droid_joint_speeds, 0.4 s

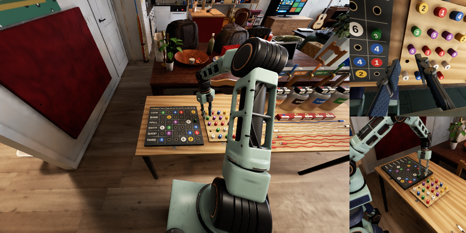R joints 7 48 20 86 -32 64 -7, 545 -14 929, -16 -26 -95, 56 -82 13, 36. Torso joints 404. Base. Camera -4 144 1536, 64 8 -77, 12 -99 0

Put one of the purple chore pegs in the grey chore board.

[0.31, -0.10, -0.02, 0.29, 0.21, -0.50, 0.20, 0.74, 0.000, 0.000, 0.000, 0.000]
